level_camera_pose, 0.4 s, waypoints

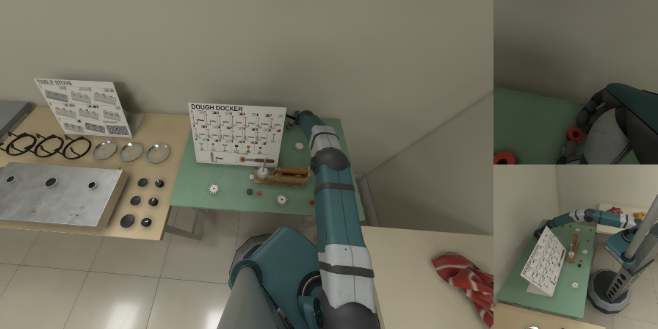R 256 762 681, -28 94 16, 49 0 87, 19, tips 17 23 106, 17 71 108, 6 43 75. Base. Head 50 62. Camera 763, 0 88 47, 100 0 0
R564690420472594516549500587019t500500500i500500500m500500500 B500500500 E500500

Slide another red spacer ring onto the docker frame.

R564692420472595516549500587017t500502500i500497500
